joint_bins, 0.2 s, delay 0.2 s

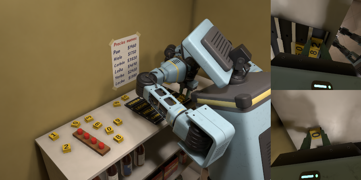R joints 134 12 -125 58 -56 77 113, 631 -145 21, 1 1 -100, -98 -20 -1, 33. L joints 122 4 -88 98 -87 93 12, 412 -60 43, 13 2 -99, -98 -13 -13, 33. Torso joints 442. Base. Camera -335 820 766, 70 -50 -52, -59 -81 -1

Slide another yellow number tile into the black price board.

128 128 128 128 128 128 128 55 124 128 131 120 137 129 120 57 128 128 128 128
